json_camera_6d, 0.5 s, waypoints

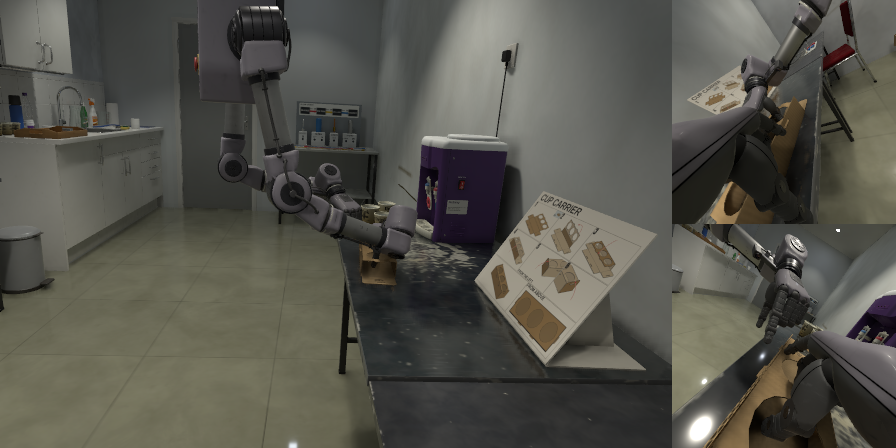R 106 89 1327, -21 81 55, -7 -57 82, 61, tips 14 2 124, 27 113 121, 5 44 74, -11 40 66, -27 38 59. L 31 39 1396, 7 100 6, -55 -1 84, 71, tips 15 12 123, 26 -104 125, 5 -44 74, -11 -40 66, -27 -37 60. Base. Camera 1192, 5 -97 -25
{"right": {"position": [0.106, 0.089, 1.327], "rotation": [-0.975, -0.131, -0.179, -0.073, -0.571, 0.818], "gripper": 0.061, "thumb": [0.014, 0.002, 0.124], "index": [0.027, 0.113, 0.121], "middle": [0.005, 0.044, 0.074], "ring": [-0.011, 0.040, 0.066], "little": [-0.027, 0.038, 0.059]}, "left": {"position": [0.031, 0.039, 1.396], "rotation": [-0.833, 0.094, -0.545, -0.548, -0.010, 0.836], "gripper": 0.071, "thumb": [0.015, 0.012, 0.123], "index": [0.026, -0.104, 0.125], "middle": [0.005, -0.044, 0.074], "ring": [-0.011, -0.040, 0.066], "little": [-0.027, -0.037, 0.060]}, "base": [0.000, 0.000, 0.000]}

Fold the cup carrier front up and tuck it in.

{"right": {"position": [0.104, 0.088, 1.326], "rotation": [-0.974, -0.136, -0.180, -0.070, -0.576, 0.815], "gripper": 0.063, "thumb": [0.014, -0.001, 0.124], "index": [0.027, 0.111, 0.122], "middle": [0.005, 0.044, 0.074], "ring": [-0.011, 0.041, 0.066], "little": [-0.027, 0.037, 0.059]}, "left": {"position": [0.044, -0.002, 1.438], "rotation": [-0.832, 0.103, -0.545, -0.548, 0.000, 0.836], "gripper": 0.045, "thumb": [0.015, -0.009, 0.116], "index": [0.024, -0.092, 0.126], "middle": [0.005, -0.044, 0.074], "ring": [-0.011, -0.040, 0.066], "little": [-0.027, -0.037, 0.060]}, "base": [0.000, 0.000, 0.000]}
